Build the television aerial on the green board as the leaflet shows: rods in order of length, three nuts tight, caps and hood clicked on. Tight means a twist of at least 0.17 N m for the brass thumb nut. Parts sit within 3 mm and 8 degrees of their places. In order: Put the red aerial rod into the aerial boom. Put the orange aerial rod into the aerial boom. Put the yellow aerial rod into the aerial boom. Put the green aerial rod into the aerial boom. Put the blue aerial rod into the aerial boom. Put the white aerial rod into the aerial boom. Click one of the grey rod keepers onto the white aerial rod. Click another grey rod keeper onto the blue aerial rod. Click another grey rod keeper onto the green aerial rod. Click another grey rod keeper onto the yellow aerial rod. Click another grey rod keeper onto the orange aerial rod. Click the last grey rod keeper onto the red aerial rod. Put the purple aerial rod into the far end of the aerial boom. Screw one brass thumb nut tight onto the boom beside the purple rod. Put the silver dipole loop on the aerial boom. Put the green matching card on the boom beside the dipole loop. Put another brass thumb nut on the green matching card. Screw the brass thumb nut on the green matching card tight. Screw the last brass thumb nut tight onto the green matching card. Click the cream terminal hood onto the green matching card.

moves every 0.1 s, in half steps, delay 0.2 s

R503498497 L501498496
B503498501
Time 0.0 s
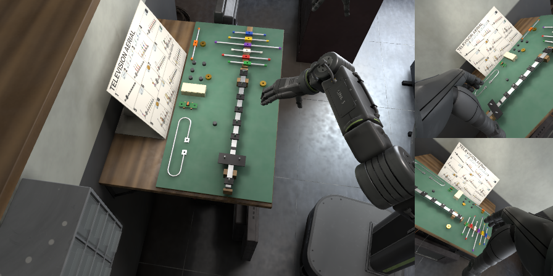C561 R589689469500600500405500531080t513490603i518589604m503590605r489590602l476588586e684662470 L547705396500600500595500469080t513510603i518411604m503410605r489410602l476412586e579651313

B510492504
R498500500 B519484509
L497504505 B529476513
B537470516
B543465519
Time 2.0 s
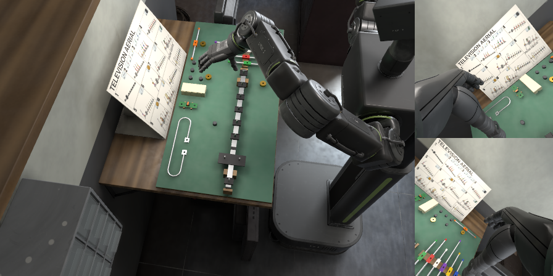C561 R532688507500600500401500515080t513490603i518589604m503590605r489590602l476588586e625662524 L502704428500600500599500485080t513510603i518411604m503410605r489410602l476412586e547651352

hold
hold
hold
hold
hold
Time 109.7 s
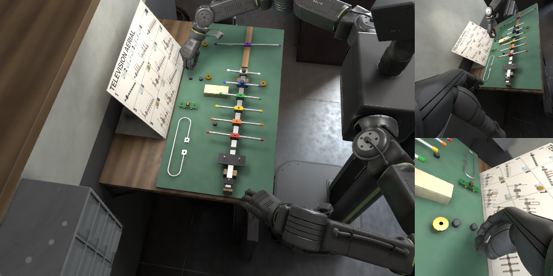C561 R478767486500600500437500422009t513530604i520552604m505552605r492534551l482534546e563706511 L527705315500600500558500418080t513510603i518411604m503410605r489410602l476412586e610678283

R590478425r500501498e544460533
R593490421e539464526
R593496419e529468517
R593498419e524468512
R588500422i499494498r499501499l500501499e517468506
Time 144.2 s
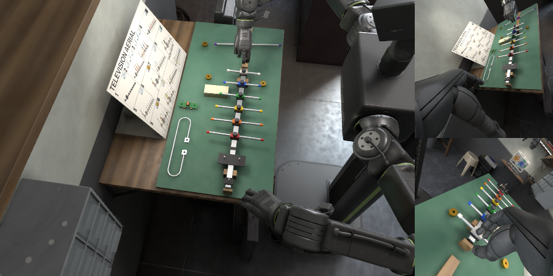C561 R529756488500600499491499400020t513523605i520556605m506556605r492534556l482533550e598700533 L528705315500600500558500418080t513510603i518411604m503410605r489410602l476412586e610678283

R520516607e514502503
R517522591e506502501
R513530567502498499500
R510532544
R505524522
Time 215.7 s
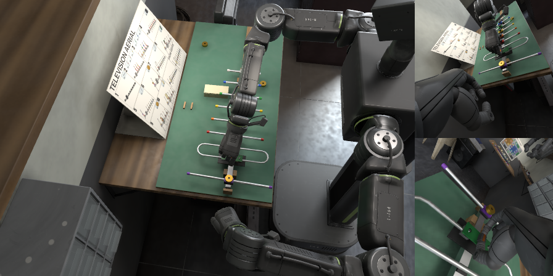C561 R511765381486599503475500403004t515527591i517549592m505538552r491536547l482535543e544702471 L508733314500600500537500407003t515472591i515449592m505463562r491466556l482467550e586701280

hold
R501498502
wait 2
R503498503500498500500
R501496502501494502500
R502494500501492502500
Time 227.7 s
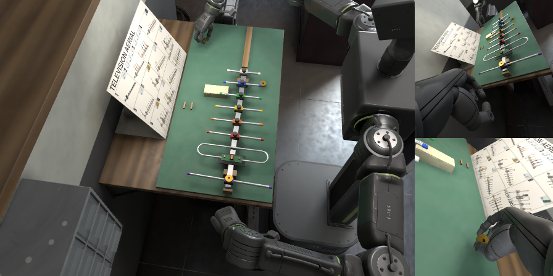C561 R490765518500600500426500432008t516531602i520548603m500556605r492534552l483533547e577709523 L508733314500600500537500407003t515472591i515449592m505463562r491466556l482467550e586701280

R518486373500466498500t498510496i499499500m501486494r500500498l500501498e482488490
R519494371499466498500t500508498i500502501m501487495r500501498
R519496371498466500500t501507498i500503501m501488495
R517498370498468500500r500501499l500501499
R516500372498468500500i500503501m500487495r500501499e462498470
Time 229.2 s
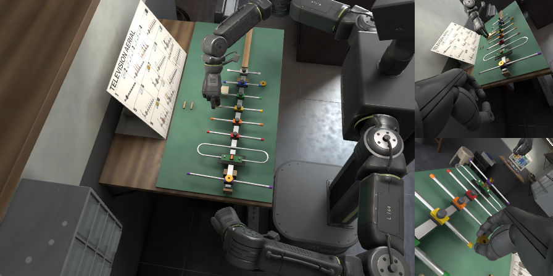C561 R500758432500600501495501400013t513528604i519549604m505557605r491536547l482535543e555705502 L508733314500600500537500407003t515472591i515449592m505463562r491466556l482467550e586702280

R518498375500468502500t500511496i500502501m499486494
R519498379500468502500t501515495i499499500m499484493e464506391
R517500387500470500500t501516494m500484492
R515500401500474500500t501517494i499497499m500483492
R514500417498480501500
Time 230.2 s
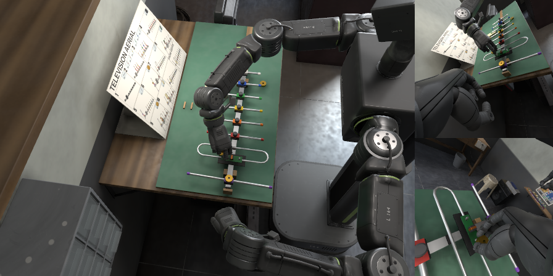C561 R506759384501600500536500407012t514528604i519549604m504557605r491536547l482535543e543709461 L508733314500600500537500407003t515472591i515449592m505463562r491466556l482467550e586702280

Rt498510496i500501500m500488495
Rt498509497i500502500
Ri500502501m501489496
R507498504t499512496i500501500m501485493
R513500507498500500500t500515495i499498500m500484493
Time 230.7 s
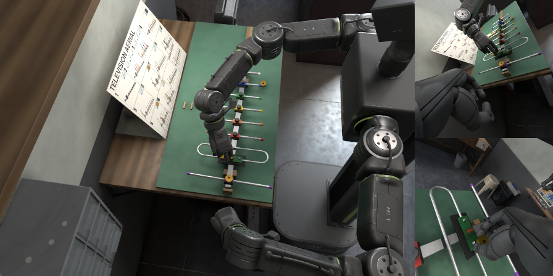C561 R506759383500600501537500407013t513527604i520549604m504557605r491536547l482535543e543709459 L508733314500600500537500407003t515472591i515449592m505463562r491466556l482467550e586702280

R513502507
R509504506i499499500
R505506503t499514496m500487495
R504508501t499512496i500501500m501488495
R502508500
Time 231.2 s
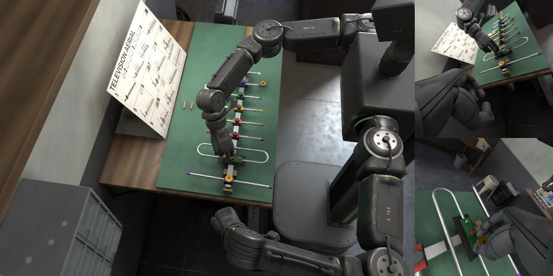C561 R507760384500600500537500407013t513527604i519549604m504556605r491536547l482535543e543710461 L508733314500600500537500407003t515472591i515449592m505463562r491466556l482467550e586702280

R501508502t499510497i500502501m501489496e499496494
R503508503t499509497m500490496e499500494
Ri500503501
R501498502t498507498i501504501m499491497
hold
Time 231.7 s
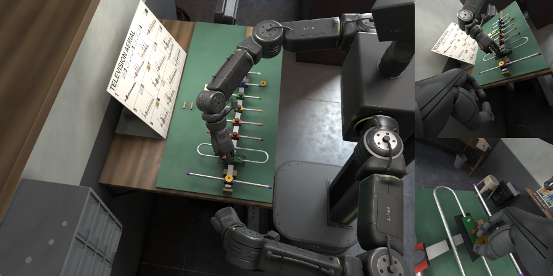C561 R508761384500600500537499407013t513527604i519549604m506557605r491536547l482535543e543710461 L508733314500600500537500407003t515472591i515449592m505463562r491466556l482467550e586702280

hold
hold
hold
hold
R504496501
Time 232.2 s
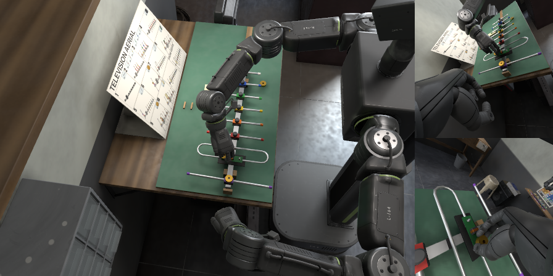C561 R508761384500600500537500407014t513527604i520550604m504557606r491536547l482535543e543710461 L508733314500600500537500407003t515472591i515449592m505463562r491466556l482467550e586701280

R504494501
hold
Rm501490496
hold
hold
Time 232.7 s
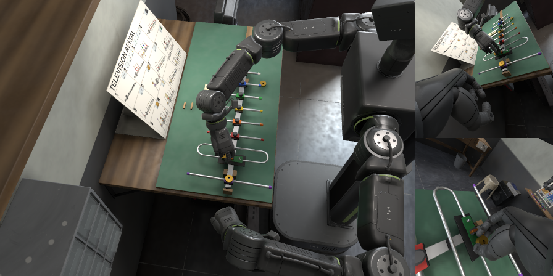C561 R508761384500600500537500407015t512526604i520551605m505557606r491536547l482535543e543709461 L508733314500600500537500407003t515472591i515449592m505463562r491466556l482467550e586701280

hold
R502496499
R502498499500498502500t500506498m499492497
R504502499
R504506501i499498499
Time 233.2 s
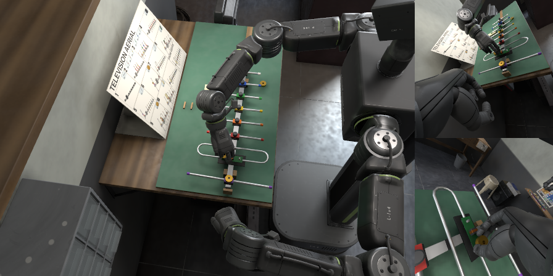C561 R508760383500600500537500407016t512526604i520552605m506556605r491536547l482535543e543709461 L508733314500600500537500407003t515472591i515449592m505463562r491466556l482467550e586701280

R503510503t500510498i499497499m499492497
R501498502t501516496i499495499m499490496
Rt501521493i499493498m500488495
hold
Rt500521492i499494498m500486494
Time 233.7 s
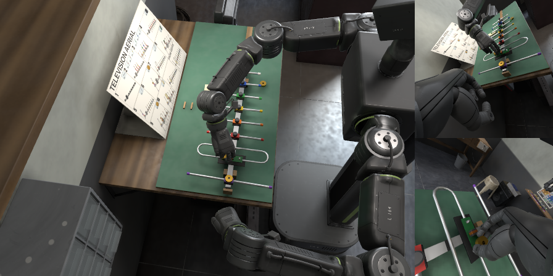C561 R508761383500600500538500407014t513525605i519550604m504555605r491536547l482535543e543710461 L508733314500600500537500407003t515472591i515449592m505463562r491466556l482467550e586701280

hold
hold
R503494503t500518494i499496499m499488495
R501492502t499513496i500498500m500490496
Rt499509497i500499500m500492497
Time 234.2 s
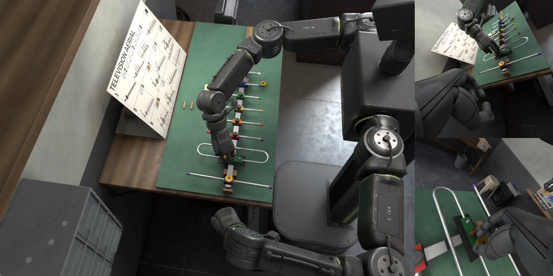C561 R508761383500600500538500407013t513526604i519550604m505555605r491536547l482535543e543710461 L508733314500600500537500407003t515472591i515449592m505463562r491466556l482467550e586701280

Rt498507498i501500500m500493498
Rt498505498i500501500m500494498
R504498501t499504499i500502500m500495498r500500501l500500501
Rm500495498r500499502l500499502
Rt500507499i500499500m500494498r500499503
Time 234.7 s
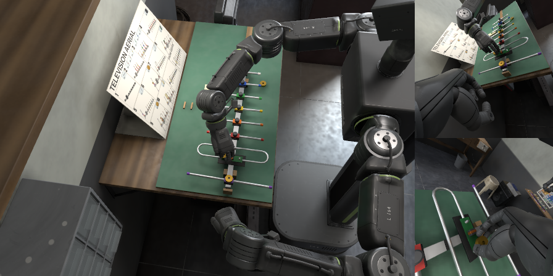C561 R507760383500600500538500407016t512525604i520551605m505556605r491536547l482535543e543709461 L508733314500600500537500407003t515472591i515449592m505463562r491466556l482467550e586701280

R504500501500502500500t501512497i499496499m500492497r500500501
R504502501t501514496i499495499m500491497r500501499l501501499
R504506501t500512497m500492497
R504508501t500509498i500499500m500493498r500501498
R504508501t500507498m499494498l500500499
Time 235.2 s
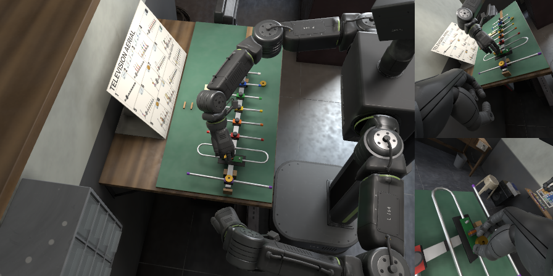C561 R508760383500600500537500407015t513525605i519550605m505556605r491535549l482534544e543709461 L508733314500600500537500407003t515472591i515449592m505463562r491466556l482467550e586701280

R502510500t500505498i500501500r501500500
R501498502t499504499i500502501m500496499r500499502l500499501
Rr500499503l501499502
R501498502l501499503
Rt500505499
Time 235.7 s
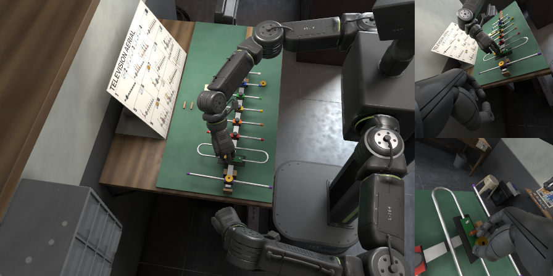C561 R508760383500600500537500407016t513524605i519550605m505555606r492535549l482534544e543710461 L508733314500600500537500407003t515472591i515449592m505463562r491466556l482467550e586701280

hold
hold
R504498501502514499500r500500501
R504496499502530499500t500504499i501502500m500497499l500500501
R505496497500538500500r500499502
R502496499498540501500t500503499l500500501
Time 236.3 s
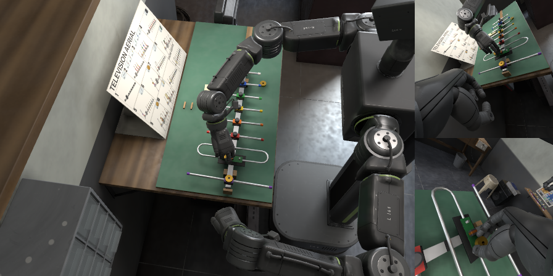C561 R508760383500600500535500406016t513524605i519550605m506555606r492535551l482534546e543710461 L508733314500600500537500407003t515472591i515449592m505463562r491466556l482467550e586701280

R502496500498540500500t500504499l500500501
R502496500498542500500t500507498i499498499m499496498e500472518
R504498499500540500500t501511498i499496499m499494498r500501498l500500499 Le496500501
R504498501500538500500t501513497i499496499m500492497r500500498l500500498
R504500501500526500500t501516495i499495498m500490496r500500498
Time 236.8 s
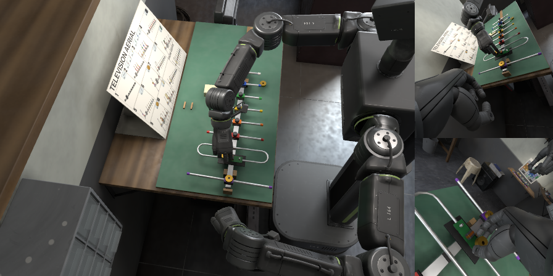C561 R508760382501600500504500400017t513524604i520552605m505555606r492534553l482533548e543706468 L508733314500600500537500407003t515472591i515449592m505463562r491466556l482467550e586701280

Rt500513496i499496499m500491497r500500498l501501498
Rt500510497i500498499m500492497r500500498
Rt500508498i500499500m500493498r500500498l500501498
Rt499506499m500494498r500501498
Rt499506499i500499500
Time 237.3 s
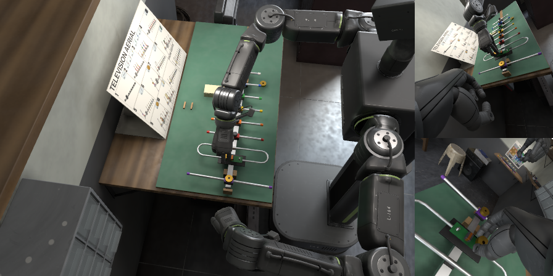C561 R508760382501600500486500401014t514526604i519550605m505556606r492534550l482534545e543702469 L508733314500600500537500407003t515472591i515449592m505463562r491466556l482467550e586701280

R501498502t499505499i500499500m500495498r500501500
R500500502500500502500t499504499i500501500r500500501l500499501
Rm500496498r500500502l501499502
R501502502t500503499m500496499r500499503l501499503
R501504502m500497499r500499503
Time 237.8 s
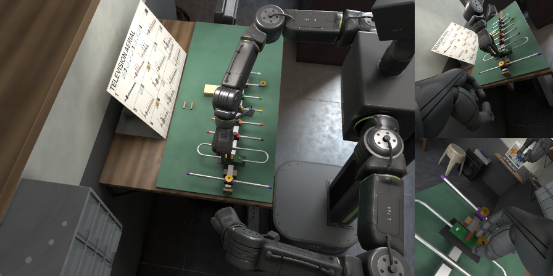C561 R508760382500600500486500401016t513524605i520551605m505555606r492535549l482534544e543702469 L508733314500600500537500407003t515472591i515449592m505463562r491466556l482467550e586701280

R501506502l500500502
R502506500t500506499i500499500m499495499
R504506501t499508498i500498500m499494498r500500499l500500499
Rt499510498r500501498
Rt499508498m500496498l500500498
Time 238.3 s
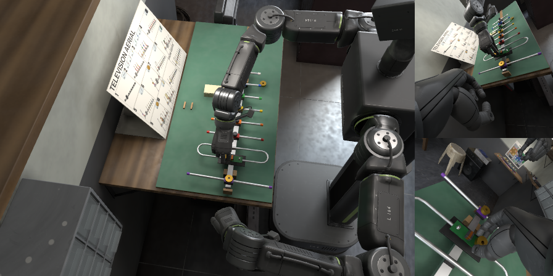C561 R508761382500600500486500401017t514524605i520551605m505555606r492534552l482533547e543702469 L508733314500600500537500407003t515472591i515449592m505463562r491466556l482467550e586701280

R501498502t499506499i500500499l500501499
hold
Rm500496499
Rt499506498
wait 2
R500500500500516500500t500510497i500498500m500493498
R500500500500532500500t500515495i499495499m500491496r500500499l500500499
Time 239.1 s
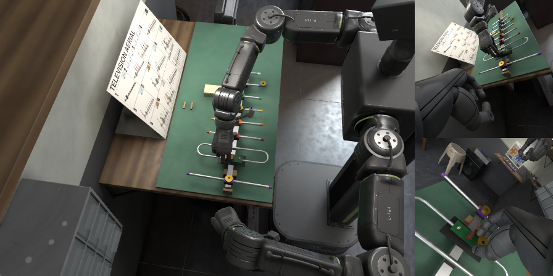C561 R508761382500600500486500401016t513524605i520551604m505555605r492535550l482534545e543702470 L508733314500600500537500407003t515472591i515449592m505463562r491466556l482467550e586701280

R500502498500542500500t500519494i499494499m500490496r500501498l500500498
R500502498500544500500t500517494
R500500500500544500500t500516495i499496499m499491497r499501498l500501499
R500500500500540500500t500512497i500498499m499494498e503456480
R500500500498528501500t500504499i500499499m500498499r500499500l500500501
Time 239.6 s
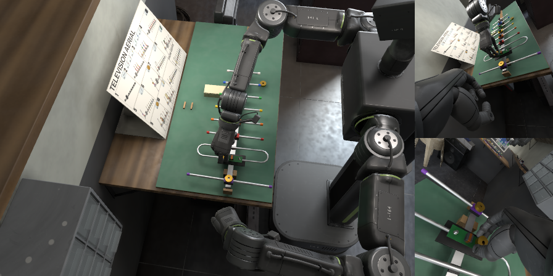C561 R507762382500600500460500408014t513525604i520549604m506554605r492536548l482534544e544696469 L508733314500600500537500407003t515472591i515449592m505463562r491466556l482467550e586701280

Rt500499500i500501500m501500500r501499501
Rt500499500m501501500
Rt500499500i500502500m500502500
Rt500498500i500503500m500503500
R504500501t500497500i500504500m500504500
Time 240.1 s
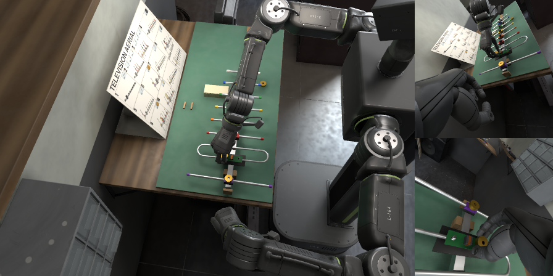C561 R507762382500600499447499416018t513522605i520550604m506556606r492535549l481535544e544690467 L508733314500600500537500407003t515472591i515449592m505463562r491466556l482467550e586701280

Rt500496500m500502500
hold
Rt500499500i500504501r500500502l500499502
R501498502500498500500t500501500r499499504l501499503
R501498502502484500500i500504501l500500503
R499496504502472500500i500502500r499500503l500500502
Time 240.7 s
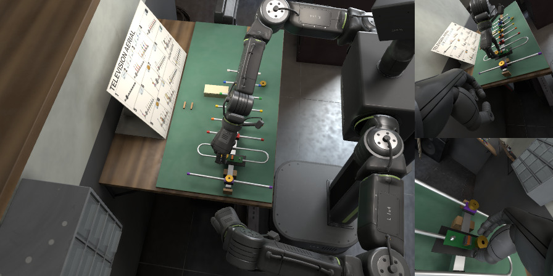C561 R507762381500600499447499415026t513518605i520555605m506559605r492535549l482534545e544690467 L508733314500600500537500407003t515472591i515449592m505463562r491466556l482467550e586701280

R499498504500462500500t499500500r500500502
R499496504500458500500l500500501
R499498504500458500500r500500502
R499498504500460500500
R500500502498472500500r500500501
